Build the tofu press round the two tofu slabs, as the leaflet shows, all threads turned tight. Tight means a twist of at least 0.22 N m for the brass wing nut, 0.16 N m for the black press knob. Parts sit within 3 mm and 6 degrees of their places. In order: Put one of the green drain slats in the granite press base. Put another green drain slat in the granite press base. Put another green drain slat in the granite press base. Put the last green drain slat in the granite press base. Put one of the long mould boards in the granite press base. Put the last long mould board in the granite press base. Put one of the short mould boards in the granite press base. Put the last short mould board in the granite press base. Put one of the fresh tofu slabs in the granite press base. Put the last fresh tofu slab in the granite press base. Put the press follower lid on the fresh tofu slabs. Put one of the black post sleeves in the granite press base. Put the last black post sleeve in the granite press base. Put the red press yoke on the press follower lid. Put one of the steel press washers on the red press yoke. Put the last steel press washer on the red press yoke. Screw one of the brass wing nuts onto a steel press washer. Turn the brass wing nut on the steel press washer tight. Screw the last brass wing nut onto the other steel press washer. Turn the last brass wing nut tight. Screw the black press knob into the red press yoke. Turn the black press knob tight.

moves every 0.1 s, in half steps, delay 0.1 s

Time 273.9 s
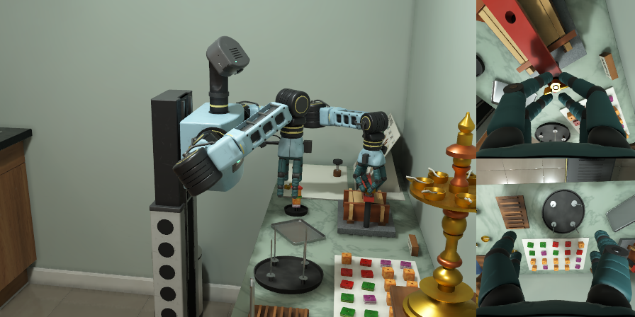C516 R536617591500600500519500598112t519434631i519566631m481566631r481434631e477597558 L610648674500600500566500425008t519512631i519488631m481488631r481512631e571601739

L498502503500646500500
L500500504500648500500m500498501
L498500503500648500500
L499500502499648502500
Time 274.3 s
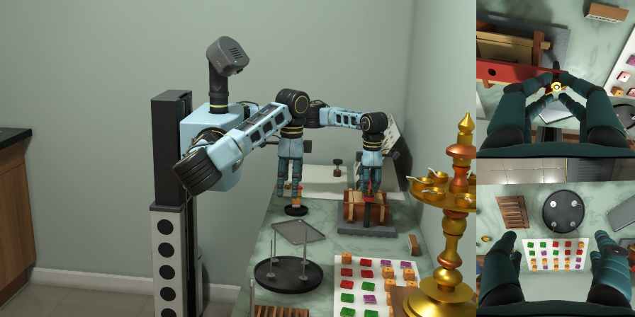C516 R536617591500600500519500598112t519434631i519566631m481566631r481434631e477596558 L610649674500600501486501401008t519512631i519488631m481489631r481512631e571602739

L499498502499646502500m500498501
L498498503499646502500m500498501
L498498503498648499500t500500501
L498500503498648499500
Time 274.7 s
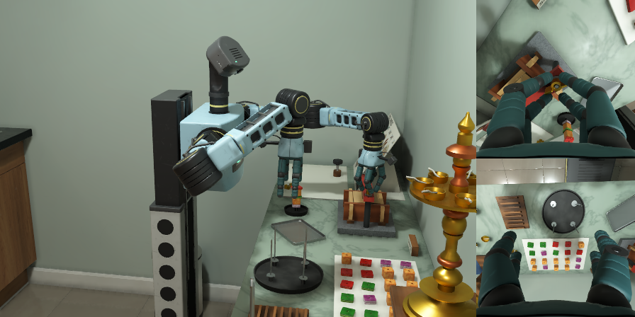C516 R536617591500600500519500598112t519434631i519566631m481566631r481434631e477597558 L610649674500600500415500447008t519512631i519488631m481487631r481512631e571602739

L498500503498648499500m500500499
L498500503500646500500
L498500503500646500500t499501500
L498500503500640500500m500501500
